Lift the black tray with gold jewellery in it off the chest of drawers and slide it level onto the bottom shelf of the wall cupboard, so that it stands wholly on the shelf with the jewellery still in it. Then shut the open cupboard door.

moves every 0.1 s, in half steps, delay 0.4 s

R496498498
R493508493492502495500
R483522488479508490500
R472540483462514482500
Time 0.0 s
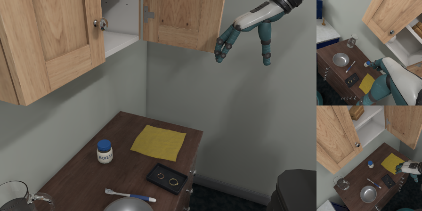C530 R556547394500600500401500512096t515488623i521606624m504606625r487607622l472604602e654500419

R460556478448520474500
R455572473437526467500
R453580469431532465500
R457588467432536463500
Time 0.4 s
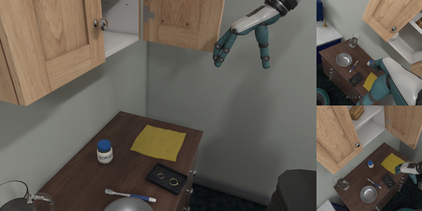C530 R554550392504599490401505515096t515488623i521606624m504606625r487607622l472604602e651500422

R461590468434540459500
R467588470436542457500
R468582475438544455500
R467572485442544456500
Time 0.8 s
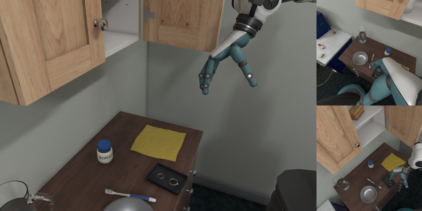C530 R546565386519582446410537524096t515488623i521606624m504606625r487607622l472604602e633507437

R462562494443548454500
R457556508447550452500
R454554521449550448500
R454556533451546447500
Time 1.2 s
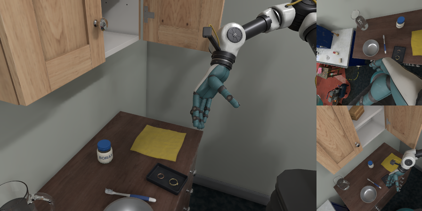C530 R539581379517542411435572522096t515488623i521606624m504606625r487607622l472604602e618524450

R460558540454542443500
R470558539454536441500
R478554536454530439500
R487542529461522450500
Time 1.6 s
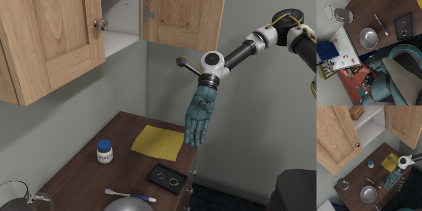C530 R529592382492504400470595506096t515488623i521606624m504606625r487607622l472604602e612538456

R490526521470516465500
R493512511480510478500
R498504504
hold
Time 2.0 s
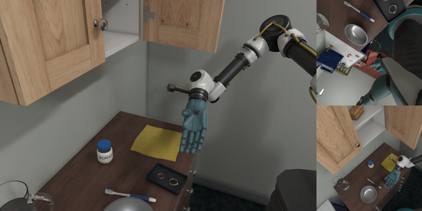C530 R523603391465481408509597476096t515488623i521606624m504606625r487607622l472604602e605543456

R500496498500500502500
R500496496
hold
R500500500498502498500
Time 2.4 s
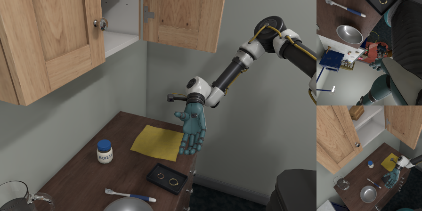C530 R521606393457475413520591464096t515488623i521606624m504606625r487607622l472604602e601544456

R495504510491508491500
R489512525482518484500
R482524552476536483500
R478534578475554485500
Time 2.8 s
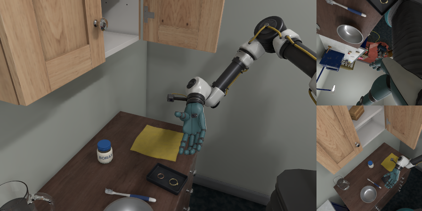C530 R521605393457475413520591464096t515488623i521606624m504606625r487607622l472604602e601545456

R480540594485566490500
R486540595497568494500
R489540583504566496500
R493538566507560495500
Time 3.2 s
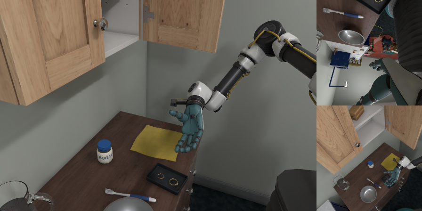C530 R517609402440469427520583448096t515488623i521606624m504606625r487607622l472604602e602548457

R495536550505554492500
R494534540503550490500
R495532530499548488500
R494530521495546487500
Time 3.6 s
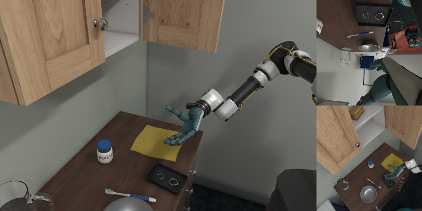C530 R513618422412470462497581442096t515488623i521606624m504606625r487607622l472604602e623566461

R495526510494544485500
R496522498490542483500
R497518490486540482500
R496516481482538482500
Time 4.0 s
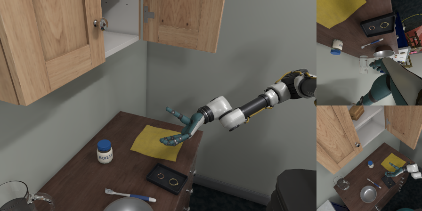C530 R512625431403477495483582446096t515488623i521606624m504606625r487607622l472604602e638589455

R499514472476534481500
R502510460470534481500
R507512448458534478500
R512520443446534478500
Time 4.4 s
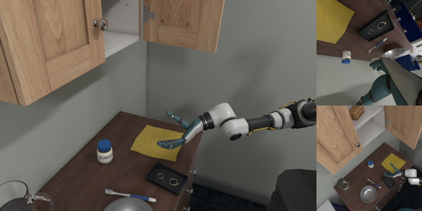C530 R512630432404488524476580445096t515488623i521606624m504606625r487607622l472604602e642615440

R519538456437530485500
R523556474432528493500
R527572491430524495500
R527580493426520494500
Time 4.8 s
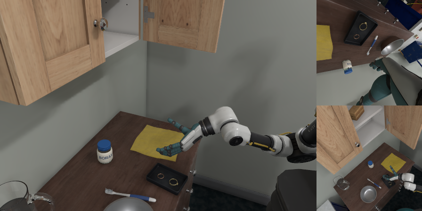C530 R513634425412510547472568433096t515488623i521606624m504606625r487607622l472604602e635636417

R520580480429520488500
R513574469435522483500
R507558469449518485500
R504542480465514488500
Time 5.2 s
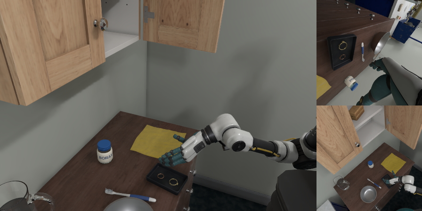C530 R518647420423539550461533414096t515488623i521606624m504606625r487607622l472604602e638639412

R503522490481508492500
hold
hold
R498498498
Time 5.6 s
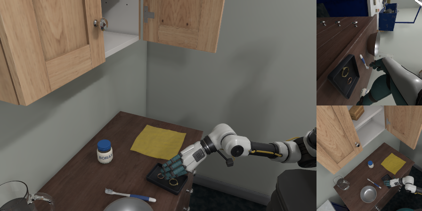C530 R522662415434565538450500413096t515488623i521606624m504606625r487607622l472604602e642637413

R498498498
Rt500499499i500502499
Rt500492497i500509496m500505498r500502499
Rt499485492i500517490m500514492r500509495l499505497
